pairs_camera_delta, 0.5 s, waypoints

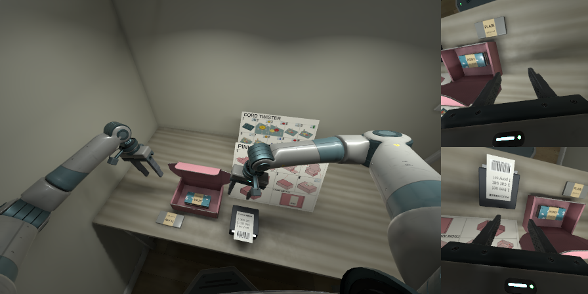R 78 198 685, -17 64 75, -97 -26 1, 70. L -319 127 766, 22 70 68, -96 1 29, 70. Base. Camera 806, 0 -68 -73

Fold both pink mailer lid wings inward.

R: position x=+43 y=-48 z=+44 rotation rx=+0.4 ry=-1.5 rz=+1.4 | L: position x=+5 y=-41 z=+22 rotation rx=+0.1 ry=-0.5 rz=+0.6 | base forward=+0 left=+0 turn_left=+0.0
